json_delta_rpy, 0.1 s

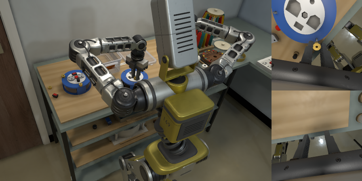R 370 -310 986, 0 -1 -100, 11 -99 1, 37. L 332 18 940, 0 0 -100, -90 -44 0, 18. Base. Camera -512 498 1705, 65 -38 -66, -44 -89 7

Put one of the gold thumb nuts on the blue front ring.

{"left": {"position": {"x": 0.0, "y": -0.3, "z": -4.8}, "grip": 0.00}}
